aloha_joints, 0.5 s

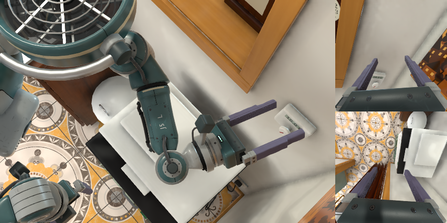R joints 91 5 -77 78 -92 103 -107, 349 2 1233, 0 0 -100, 0 100 0, 80. L joints 96 27 -108 57 14 -99 -48, 523 419 1386, 33 95 0, 80 -28 53, 80. Torso joints 784. Camera 511 146 2029, -22 18 -96, 67 74 -1
[1.672, 0.468, -1.886, 0.996, 0.251, -1.732, -0.835, 1.00, 1.585, 0.095, -1.347, 1.368, -1.603, 1.794, -1.871, 1.00, 0.784]

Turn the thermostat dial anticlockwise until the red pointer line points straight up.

[1.675, 0.468, -1.888, 0.998, 0.253, -1.731, -0.837, 1.00, 1.585, 0.093, -1.338, 1.365, -1.605, 1.803, -1.872, 1.00, 0.738]
